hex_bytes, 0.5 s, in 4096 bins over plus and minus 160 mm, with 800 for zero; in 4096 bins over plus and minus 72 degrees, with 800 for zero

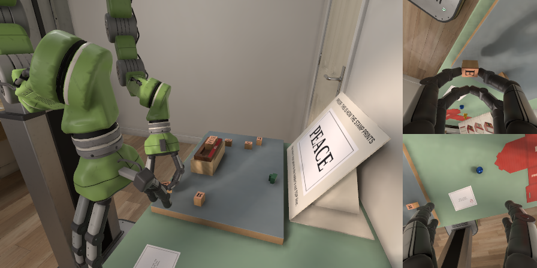R -123 289 275, 10 99 2, -55 8 -83, 126, tips 18 -74 147, 18 74 147, -18 74 147, -18 -74 147. L -100 381 506, 10 94 -33, 96 0 27, 24, tips 18 20 146, 18 -20 146, -18 -6 141, -18 6 141. Base. Camera 1212, 0 40 91, 100 1 0

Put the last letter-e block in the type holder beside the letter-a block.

8008008008008008000008008008008008008008008008008008008008F39C35EF6D48014B6EB17FF89183F80073786080073D84F8008C2850800800800
